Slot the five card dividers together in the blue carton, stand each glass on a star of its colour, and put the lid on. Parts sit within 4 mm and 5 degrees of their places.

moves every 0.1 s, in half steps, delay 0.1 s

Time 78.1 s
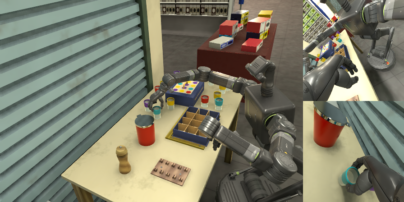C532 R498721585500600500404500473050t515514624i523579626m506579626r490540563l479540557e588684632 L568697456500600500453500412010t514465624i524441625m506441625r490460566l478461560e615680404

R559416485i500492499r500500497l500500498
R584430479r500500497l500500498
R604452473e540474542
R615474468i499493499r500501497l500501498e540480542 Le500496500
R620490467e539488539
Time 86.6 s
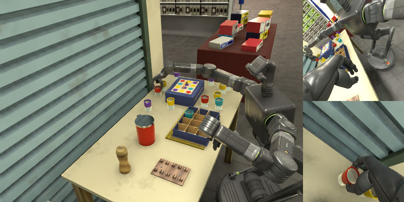C532 R502725667500600500413500549050t515514625i524579625m506579625r490540561l479540555e602686647 L568697456500600500453500412010t514465624i524441625m506441625r490460566l478461560e615680404

Rt500512498l500500498
Rr500501497l500500498
hold
R504482498r500501498l500501498
R502456497
R504428493502502501500
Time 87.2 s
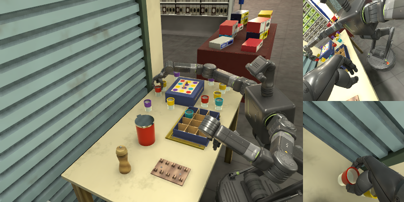C532 R502724667500600500413500549050t515514624i524578625m506579625r490541557l478541552e602686647 L568697456500600500453500412010t514465624i524441625m506441625r490460566l478461560e615680404

R508410486r500501499l500501499
R519404474500498500500e501456494
R531408458500492500500e517460506
R545426439501484498500r499502499e535472520
R558446423500476500500e545490533
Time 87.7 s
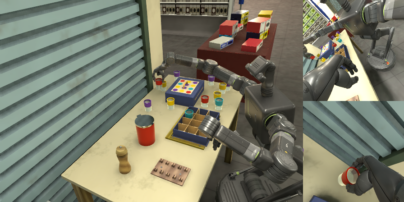C532 R507702659500600500411499545050t515514624i524578625m506579625r490542556l478542550e605677648 L568697456500600500453500412010t514465624i524441625m506441625r490460566l478461560e615680404

R568468410500470500500e549500538
R572484404498470499500e550508536
R573492399498472499500e545510530
R573498399498472499500e539508524
R573496399498472499500
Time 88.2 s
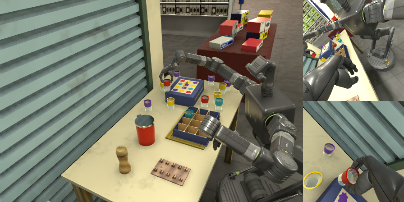C532 R522698639499600501403499525050t515514624i524578625m506579625r489543555l478542550e615678655 L568697456500600500453500412010t514465624i524441625m506441625r490460566l478461560e615680404

R573498399498472499500
R573498399498472499500
R573498399499474497500
R573498399499472497500
R573498399498472499500
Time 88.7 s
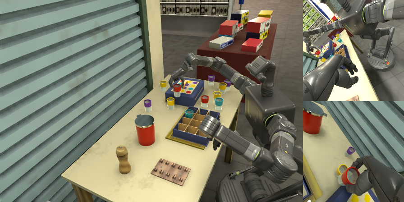C532 R541698612500600501400500500050t515514624i524578625m506579625r489543555l478542550e621679659 L568697456500600500453500412010t514465624i524441625m506441625r490460566l478461560e615680405

R573500399498474499500e503490499
R572502401498476499500e496486495
R567512405500476500500e492490495
R561526413500474500500e490498496
R549536434498478499500e492504497
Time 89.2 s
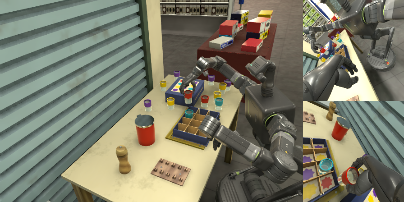C532 R555700591499600501402500481050t515514624i524578625m506579625r489543555l478542550e621677658 L568697456500600500453500412010t514465624i524440625m506441625r490460566l478461560e615680405

R531538462e499508502
R515530483498496499500
Rt502513499i499494500
R503502499
hold
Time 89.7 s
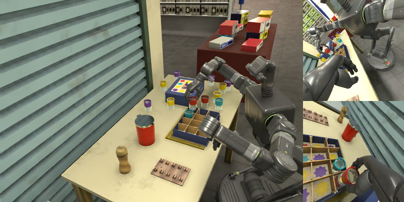C532 R561707584500600500403500474050t515514624i524579626m506579625r489543555l478542550e620678658 L568697456500600500453500412010t514465624i524440625m506441625r490460566l478461560e615680405

hold
R502516504499498502500
R502538504
R502556504
R503556502
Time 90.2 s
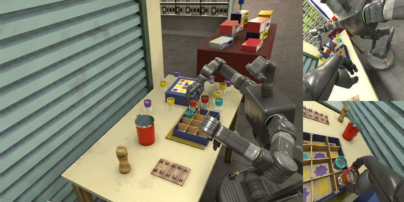C532 R561712584499600500404499473050t516514624i524579626m506579625r489543555l478542550e621680659 L568697456500600500453500412010t514465624i524441625m506441625r490460566l478461560e615680405

R502550501t500512499i499493499
R502540501
R502526501
R503516499
R503506499
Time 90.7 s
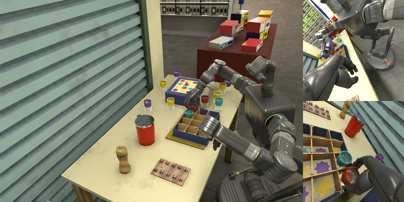C532 R561723584499600500404499473050t515514625i524578626m506579625r489543555l478542550e622685660 L568697456500600500453500412010t514465624i524441625m506441625r490460566l478461560e615680405

hold
hold
R502498501t500510499i499495499m500496499
R502500501t500503500i500498500m500499500
Rt500499500i500501500m500501500
Rt500499500i500501500m500501500
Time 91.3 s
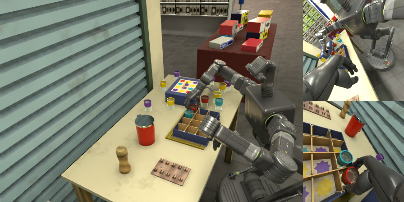C532 R561724584499600500404499473051t515513625i524579626m506579625r489543555l478542550e622686660 L568697456500600500453500412010t514465624i524441625m506441625r490460566l478461560e615680405

Rt500498500i500502500m500502500
Rt500498500i500502500m500502500
Rt500495500i500505500m500505500r500499501l500499501
R502496501t500497500m500504500r500499502l501497503
R498474503r500498506l500499504
R491452511501500503500t500499500i500502500m500502500r500499504l501498504
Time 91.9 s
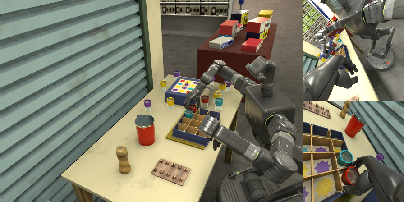C532 R561724584500600500404499473061t515509625i524584626m506585625r490542557l478541552e622686660 L568697456500600500453500412010t514465624i524441625m506441625r490460566l478461560e615680405

R468446529r500499506l501499505
R443458549t500498500i500502500m500502500r500499505e502492501
R425476564501500498500l501500503e497496501
R418488571e494498499
R414496574m500501500r500500501l500500501
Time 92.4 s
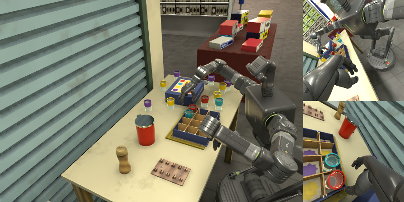C532 R549714594499600500404499473066t515507625i524587626m506587625r490540565l479539558e622684660 L568697456500600500453500412010t514465624i524440625m506441625r490460566l478461560e615680405

R415496572t500499500i500501500m500501500l500500501
R418500571500500500500m500501500
R423502567t500498500i500501500m500501500
R440510550
R460516534
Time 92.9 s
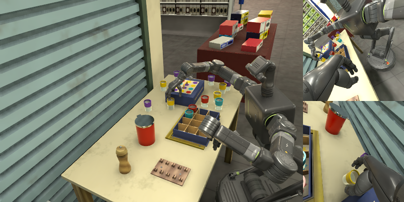C532 R528715612500600500404500473068t515505625i524588626m506588625r490540566l479539559e616685657 L568697456500600500453500412010t514465624i524441625m506441625r490460566l478461560e615680405

R483512515
R496504507
hold
R503498499
hold
R503506499
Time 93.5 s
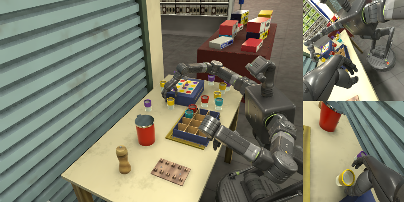C532 R524717615500600500404500473069t515505625i524588626m506588625r490540566l479539559e616685657 L568697456500600500453500412010t514465624i524440625m506441625r490460566l478461560e615680405

R502522501
R502534501t500503500i499496500m500495500
R502536501e505504503
R501526498t500504500i500496500m500495500
R501514498t500503500i500496500m500495500
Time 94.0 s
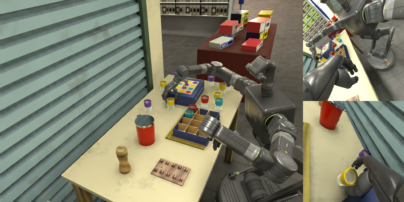C532 R524723615500600500404500473064t515507625i523585626m506585625r490540566l479539559e616687658 L568697456500600500453500412010t514465624i524441625m506441625r490460566l478461560e615680405

R503506499t500503500i500496500m500495500
Rt500503500i500495500m500495500
Rt500504500i500495500m500495500
Ri500495500m501500500
Rt500499500i500495500m500501500
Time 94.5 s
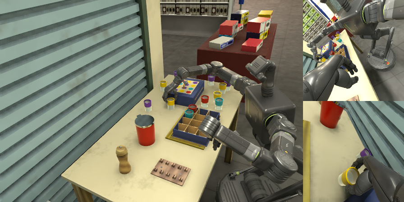C532 R524725615500600500404500473053t515511625i524579626m506578625r490540566l479539559e617687658 L568697456500600500453500412010t514465624i524441625m506441625r490460566l478461560e615680405

Rt500503500i500498500m500498500
Rt500508499i500497499m500495499r500500498l500501498
Rt501514499i499495499m500493499r500500497l501500497
Rl501501497
Rt501513498i499493499m500493498r500500497l501501497
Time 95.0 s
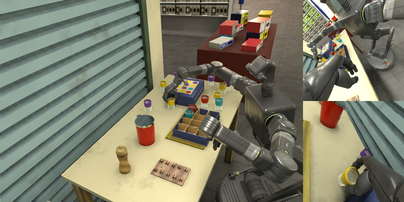C532 R524725615500600500404500473050t515512625i524577625m506577625r490540563l479539557e617687658 L568697456500600500453500412010t514465624i524441625m506441625r490460566l478461560e615680405

Rr500500497
Rl500500498
Rt500513499r500501497l500500498
R501484498
R501458498498502499500m500494499r500501497l500501498
R501430494
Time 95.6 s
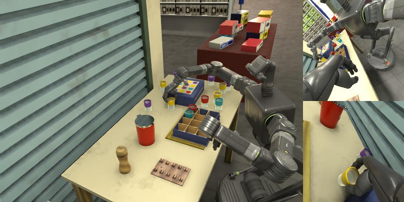C532 R524723615500600500404500473050t515512624i524577625m506576625r490541558l478540553e616686658 L568697456500600500453500412010t514465624i524441625m506441625r490460566l478461560e615680405

R505410489
R509404475t501513499r500501498l500501499
R516408456
R522424431e479462477
R528444409e477464476
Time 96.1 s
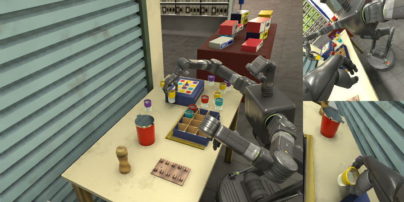C532 R527702607500600499404500474050t515512624i524577625m506577625r490542556l478542551e612679654 L568697456500600500453500412010t514465624i524440625m506441625r490460566l478461560e615680405

R534464394e473464471
R537480389
R536492386
R537494384
R539496385
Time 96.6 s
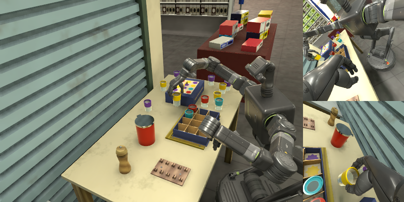C532 R534698582500600500404500474050t515512624i524577625m506577625r490542556l478542551e607673648 L568697456500600500453500412010t514465624i524441625m506441625r490460566l478461560e615680405

R538496387e457468445
R536498386e457466440
R537498384e456464430
R537500384e457468426
R536502386e458470420
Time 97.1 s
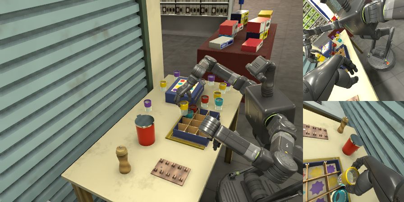C532 R543698551500600500404500474050t515512624i524577625m506576625r490542556l478542551e594664631 L568697456500600500453500412010t514465624i524441625m506441625r490460566l478461560e615680405

R535508392e463474420
R534522404
R528534425
R517538454
R507532481
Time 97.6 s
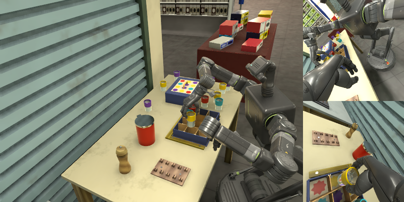C532 R550704529500600500404500474050t515512624i524577625m506576625r490542556l478542551e586661615 L568697455500600500453500412010t514465624i524441625m506441625r490460566l478461560e615680405

hold
R503504502
hold
hold
hold
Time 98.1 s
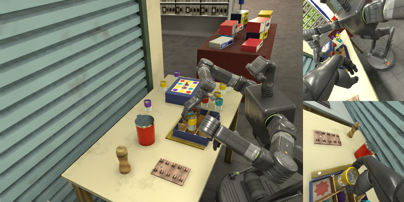C532 R550707529500600500404500474050t515512624i524577625m506576625r490542556l478542551e585662614 L568697455500600500453500412010t514465624i524441625m506441625r490460566l478461560e615680405

hold
hold
R501496506
hold
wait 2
R502518501502498501500
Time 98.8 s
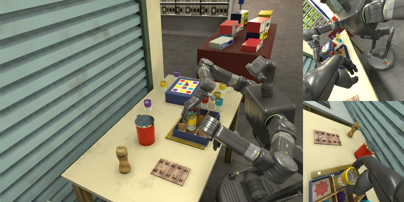C532 R550707529500600500404500474050t515512624i524577625m506576625r490542556l478542551e586662615 L568697455500600500453500412010t514465624i524441625m506441625r490460566l478461560e615680405

R502540501504498505500
R503558502
R503558502e489524498
R503552502e492518497
R502542501
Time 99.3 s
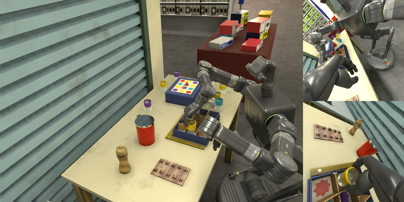C532 R550718529498600502404499473050t515512624i524577625m506576625r490542556l478542551e584667614 L568697455500600500453500412010t514465624i524441625m506441625r490460566l478461560e615680405

R502528501
R502516501
R503506502
hold
hold
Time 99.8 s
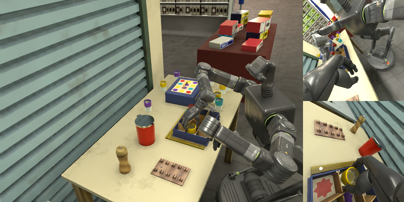C532 R550724529498600502404499473050t515512624i524577625m506576625r490542556l478542551e583669614 L568697455500600500453500412010t514465624i524441625m506441625r490460566l478461560e615680405

R501498503
hold
Rt500506500i500497500m500497500
R503500502t500499500i500499500m500499500
Ri500501500m500501500
Rt500499500i500502500m500502500
Rt500498500i500503500m500503500
Rt500497500i500503500m500503500
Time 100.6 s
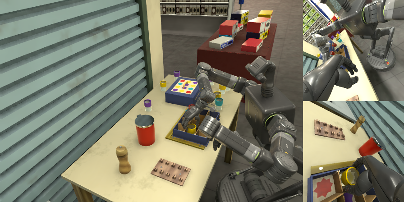C532 R550724529498600502404499473054t515510624i524579625m506578626r490542556l478542551e583670614 L568697455500600500453500412010t514465624i524441625m506441625r490460566l478461560e615680405

Rt500496500i500506500m500507500r500500503l501498502
Rt500499500r500499504l500499503
R503488507r500498507l501498506
R507466516500498500500t500501500
R515450533500492500500i500501500r500500504l500500502
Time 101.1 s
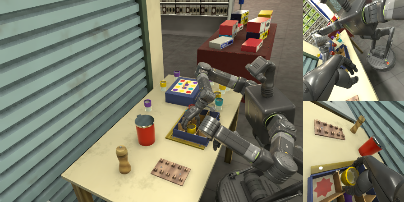C532 R550722530498600502404499472063t515508624i524585625m507586626r490540563l479539557e583669616 L568697455500600500453500412010t514465624i524440625m506441625r490460566l478461560e615680405

R528450560501480498500r500500502l500500502
R539462585501470498500i500501500r500500502
R545478601498468499500e569516612
R547490605498470499500t500499500i500501500m500501500r500500501l500500501
R547496605498470499500r500500501
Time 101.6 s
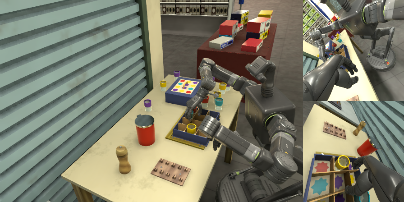C532 R558714547499600501411499455063t515508624i524586625m507586626r490540565l478539559e593669633 L568697456500600500453500412010t514465624i524441625m506441625r490460566l478461560e615680405

R548496603501470498500i500501500
R548498603501470498500l501500501
R547498605501468498500t500499500i500501500m500501500
R547500605501466498500
R547498605501468498500t500499500m500501500
